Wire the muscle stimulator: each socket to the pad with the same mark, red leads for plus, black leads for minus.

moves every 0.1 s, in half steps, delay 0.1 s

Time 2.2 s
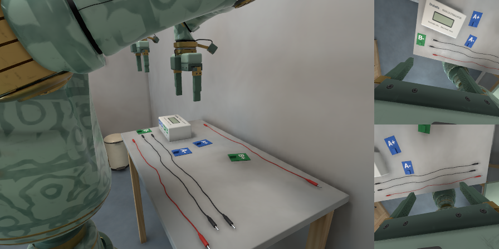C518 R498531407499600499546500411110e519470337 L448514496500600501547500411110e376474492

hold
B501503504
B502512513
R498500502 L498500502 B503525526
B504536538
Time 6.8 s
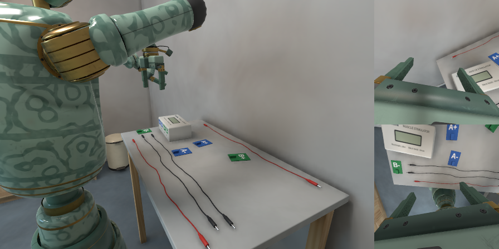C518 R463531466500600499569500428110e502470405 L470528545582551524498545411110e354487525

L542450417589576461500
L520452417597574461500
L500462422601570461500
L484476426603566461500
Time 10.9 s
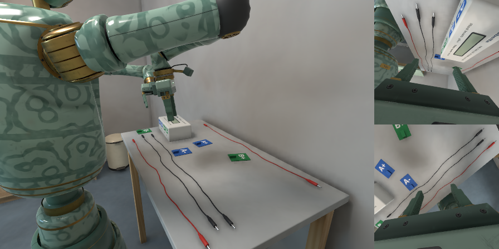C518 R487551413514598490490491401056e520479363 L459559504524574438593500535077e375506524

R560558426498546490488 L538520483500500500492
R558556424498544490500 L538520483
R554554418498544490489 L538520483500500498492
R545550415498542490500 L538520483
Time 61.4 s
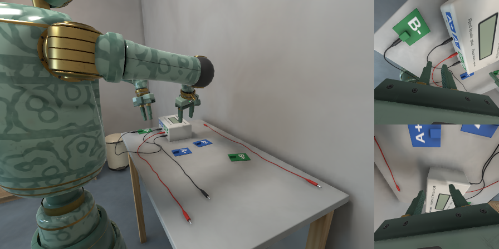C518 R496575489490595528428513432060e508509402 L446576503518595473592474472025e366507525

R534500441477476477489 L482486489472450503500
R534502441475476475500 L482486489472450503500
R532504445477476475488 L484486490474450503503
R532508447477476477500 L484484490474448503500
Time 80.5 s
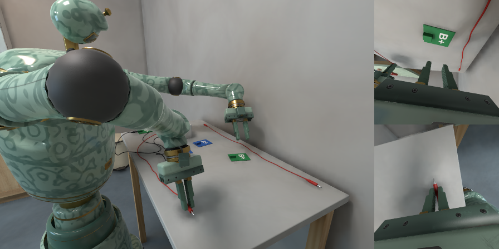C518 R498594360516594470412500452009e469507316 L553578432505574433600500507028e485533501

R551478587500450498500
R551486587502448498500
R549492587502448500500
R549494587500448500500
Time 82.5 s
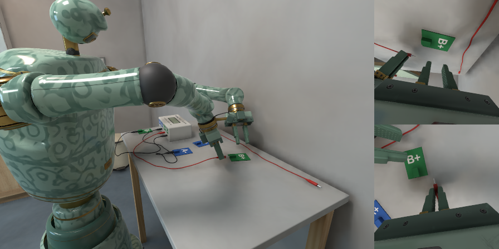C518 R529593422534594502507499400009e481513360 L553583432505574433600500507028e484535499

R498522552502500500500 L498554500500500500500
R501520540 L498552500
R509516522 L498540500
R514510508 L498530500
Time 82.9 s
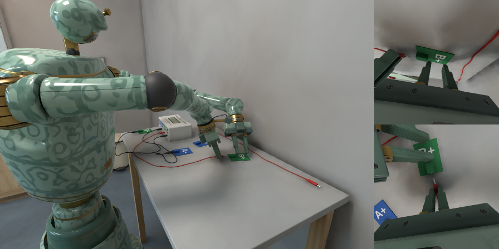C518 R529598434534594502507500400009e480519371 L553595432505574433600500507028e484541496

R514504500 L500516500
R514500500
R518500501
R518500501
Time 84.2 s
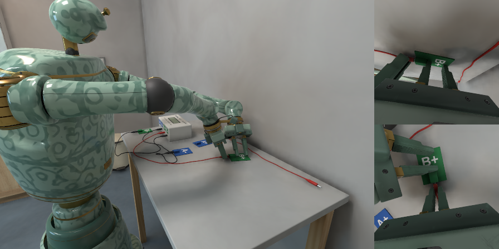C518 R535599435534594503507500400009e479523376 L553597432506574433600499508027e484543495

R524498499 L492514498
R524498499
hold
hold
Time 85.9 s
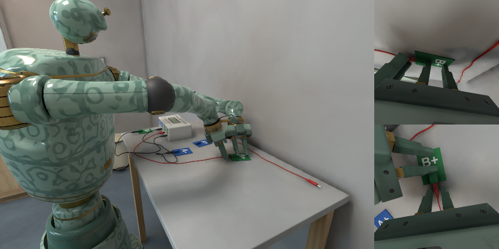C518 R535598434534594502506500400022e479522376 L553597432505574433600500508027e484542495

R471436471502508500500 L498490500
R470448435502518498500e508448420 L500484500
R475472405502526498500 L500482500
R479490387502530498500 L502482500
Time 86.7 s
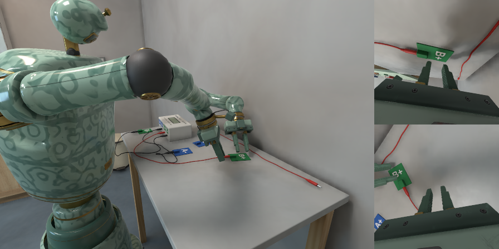C518 R527586405536593495479503402022e480506346 L553591433505574433600500508028e484540497

R481498383502536498500 L496472506
R481498383502536498500 L492472504
R478498381502538498500 L490474504500502500503
R479500383502538498500 L486476502500506500500
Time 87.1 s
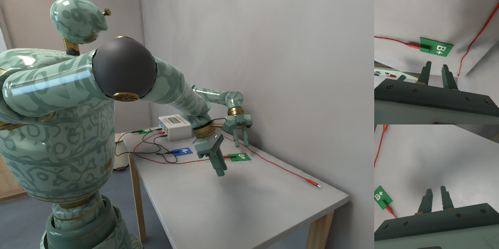C518 R523585380536592487455505411022e474503328 L553586434505574433600500508028e484537500

R481500385502538498500 L484480500500510500503
R481500385502536498500 L480484499498514500500
R479500385502536498500 L478486497498516500500
R479498385502538496500 L476486497500516500500
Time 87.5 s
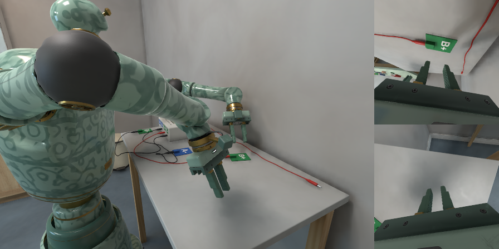C518 R519585356533592480433508426022e465503312 L550582434501574433600500501034e484535502

R479498387502538496500 L474488499500516500505
R481498385502538498500 L474488499500516500500
R481500387502536498500 L474488497500516500503
R479500387502536496500 L474488497500516502500
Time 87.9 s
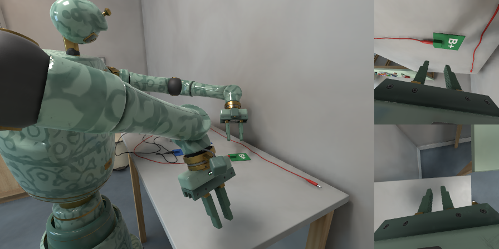C518 R516585335530592474418511444022e453504299 L545580434494574433600499491039e484534503

R479498385502538496500 L474488497500516502503
R479498387502538498500e447522464 L474488497500516500500
R479500387500536498503e449524468 L474488497500516500503
R479500387500536496500e447530470 L474488499500516500500
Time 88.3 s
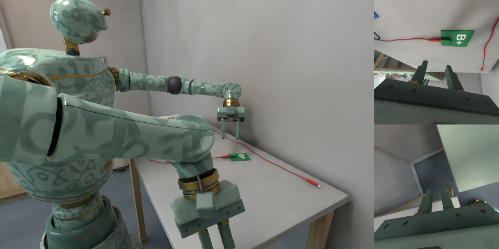C518 R512585311524592469406514468022e441508289 L540577433486574434598500480045e484532504

R479500387502536496500 L472488497500516500503
R479502387502534498500 L474488497500516500500
R479504389502532498500 L474488497500516500500
R481506389502532496500 L476488499500516502500
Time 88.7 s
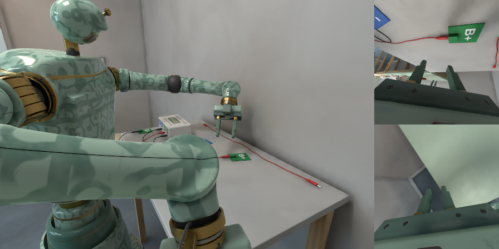C518 R507585284516592464401516496025e432513284 L534575432479574437595500467051e484531505

R479506387500532496500 L476488499500514500504
R479508389500532498500 L478490497500514500500
R479508391500530498500 L480492499500512500500
R483508404500526496500 L486492498500510502500
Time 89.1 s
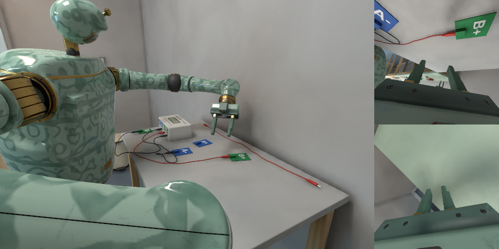C518 R503587261509592463404518520025e428515282 L529573432472574439590500457055e484529505

R486506422500522496500 L488494500500508500500
R493502456500512498500 L492496500
hold
R502496500
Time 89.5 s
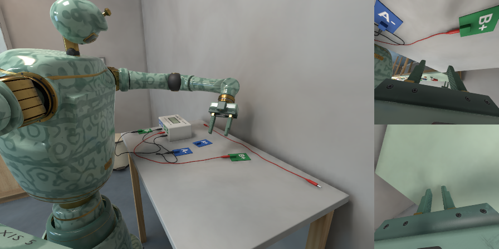C518 R500589244505593462408519535025e429517283 L527572432468574441588500452055e484528505

hold
hold
B500500506
B500499515
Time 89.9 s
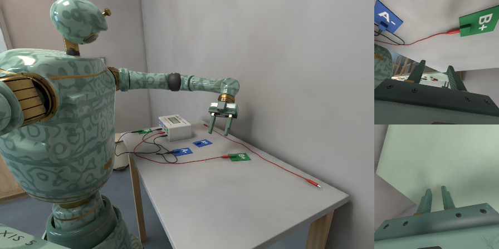C518 R500588244505592462408519534025e429517283 L527572432468574441588500452055e484528505

B500498527
B500498538
B501498549
B501497557
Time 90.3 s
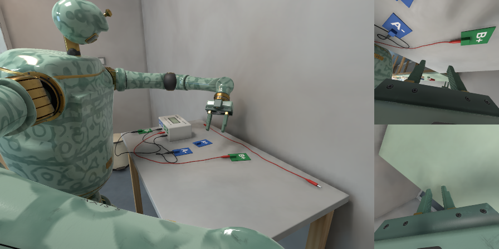C518 R512588252508592463406519528025e439517286 L526572441473575439591500459055e478528511

B501497565
B500496571
B500496577
B501496580
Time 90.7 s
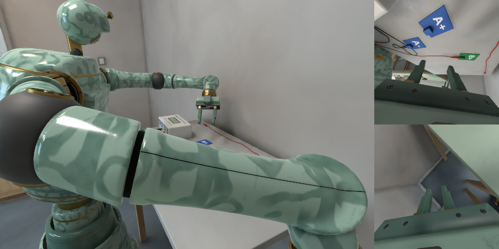C518 R545588282516592465402519507025e463517297 L518572469486574435598500479055e459528526

B501496582
B501496581
B501496580
B501496578
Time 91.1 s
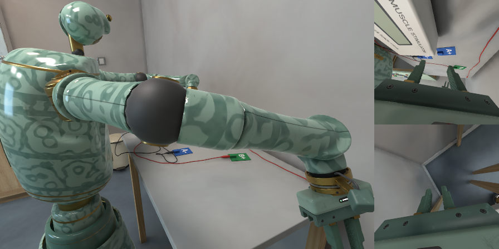C518 R573588322523592470403519484025e489517317 L503572498502574433600500503055e433528539

B500496572
B500497565
B500497558
B501498550
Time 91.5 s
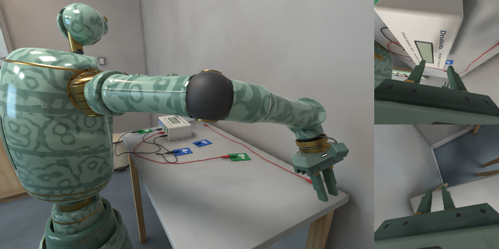C518 R588588361529592475408519465025e508517340 L484572519515574435597500523055e406528545

B501498539
B500499529
B500499518
hold
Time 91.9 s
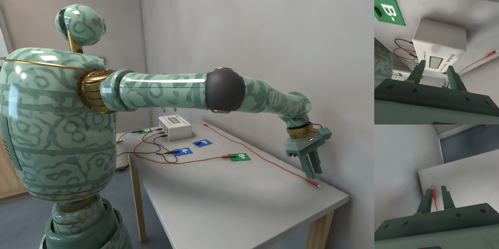C518 R594588382532592478413519455025e517517355 L473572528522574437594500533055e391528546

hold
hold
hold
hold
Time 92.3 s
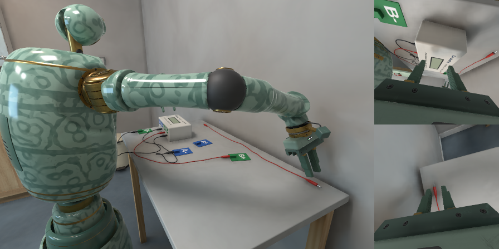C518 R594588383532592478413519454025e518517357 L472572529523574437594500534055e389528546

hold
R506508516500498500500
R511514530
R507510526498498500500
hold
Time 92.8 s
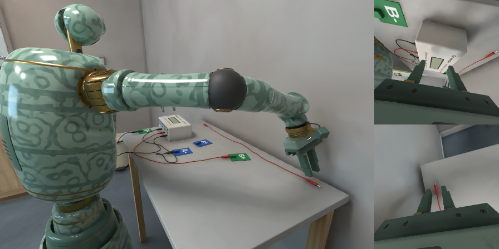C518 R595590386532592479413519454025e519518360 L472572529523574437594500534055e389528546

hold
hold
R504518498502504498495
R506536496504510498493
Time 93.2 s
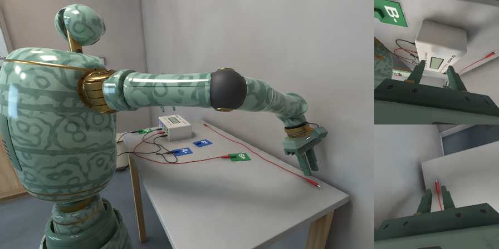C518 R595590388532592478414519453025e520518361 L472572529523574437594500534055e389528546

R506540498
R504530498500504500495
R494520496494500510500
R482514493491500520500
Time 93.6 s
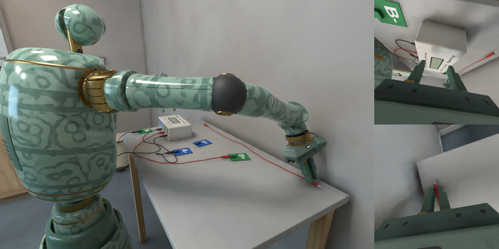C518 R597598387532592478412520458013e521521364 L472572529523574437594500534055e389528546

R476514489487500526500
R478518485489500526487
R482520487493500518500
hold
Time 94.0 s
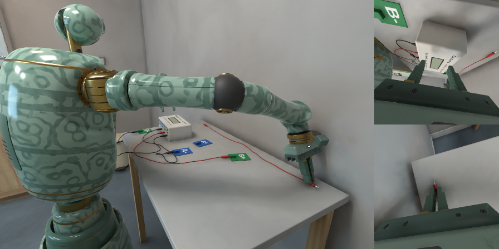C518 R593597386518594471410505457000e522521371 L472572529523574437594500534055e389528545

hold
R500524494498500504500
hold
hold
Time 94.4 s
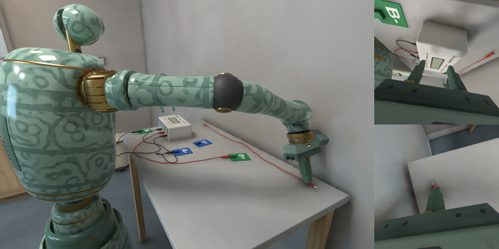C518 R592597386516594470410502457000e522522372 L472572529523574437594500534055e389528545

hold
hold
R500508496
R500494496498500502514
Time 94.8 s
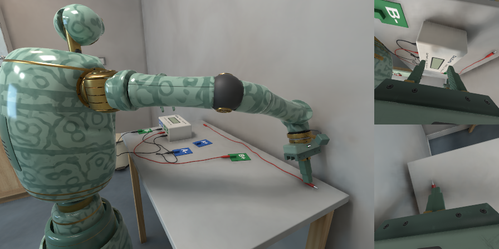C518 R592597386516594470410501457000e523522372 L472572529523574437594500534055e389528546

R500480498
R500472500500500500510
R498476502
R500488500
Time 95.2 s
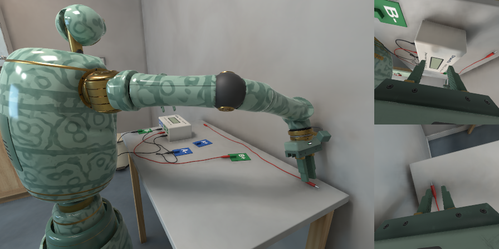C518 R592594386515594469410500457024e522520371 L472572529523574437594500534055e389528546

R500496500
hold
R498498500
hold
R500500498500498498503
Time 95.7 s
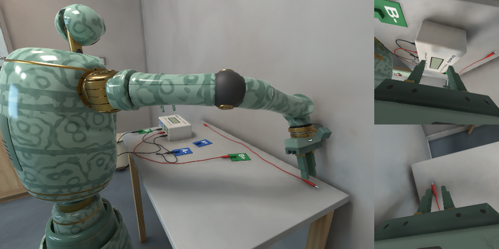C518 R592593386515594470410500457024e522519371 L472572529523574437594500534055e389528546

R504504502506494490500
R506510506509490482500
R506518506508492486500
R504524504504496494497
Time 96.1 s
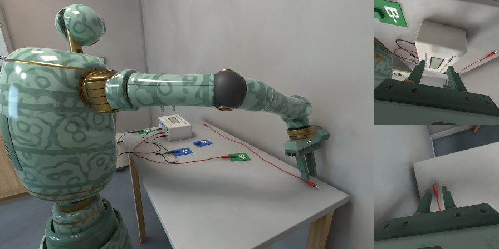C518 R593594386522594473412507453027e521519367 L472572529523574437594500534055e389528546

R502526504
R500522502
R500512500
hold
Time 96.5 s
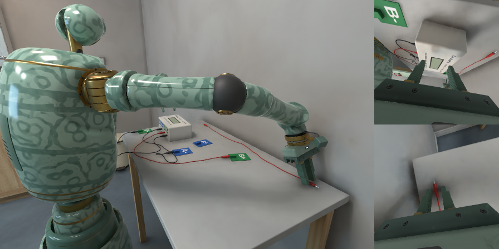C518 R594599387525594475413510452024e521521367 L472572529523574437594500534055e389528546

hold
R498502500498500504492
R494502500496500506489
R488504498494500510500
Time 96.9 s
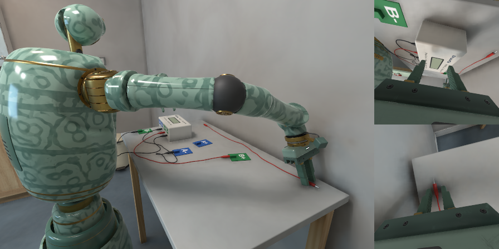C518 R594599387525594475413510452024e522521368 L472572529523574437594500534055e389528546

R484504494492500514500
R488506494494500512500
R494506496
R496506496
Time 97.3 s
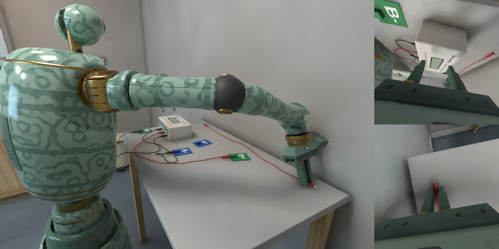C518 R592600387518594471413501452013e522522371 L472572529523574437594500534055e389528546

R496506496500502500487
hold
hold
R498506498500500502500
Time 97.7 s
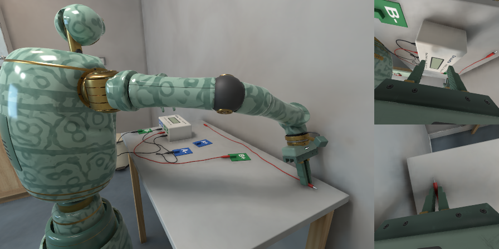C518 R592600387517594470412501452009e522522371 L472572529523574437594500534055e389528546

hold
hold
R492480502500498500500
R478454511500494500500
R453438529500488500500
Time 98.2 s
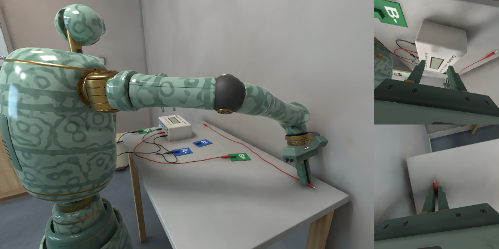C518 R591599387517594470413500451009e522521371 L472572529523574437594500534055e389528546

R427444546500482502500
R416448557500478502500
R416452557500478502500
R414450557500476500500
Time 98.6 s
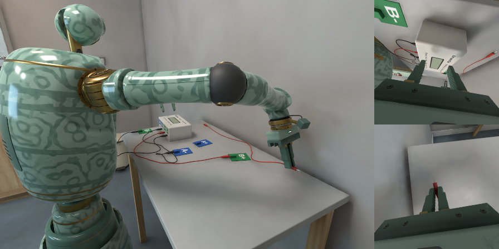C518 R579587395520594473419500441009e519514360 L472572529523574437594500534055e389528546

R412450557500476500500
R414450557500478502500
R414452557498478502500
R412458559498476502500
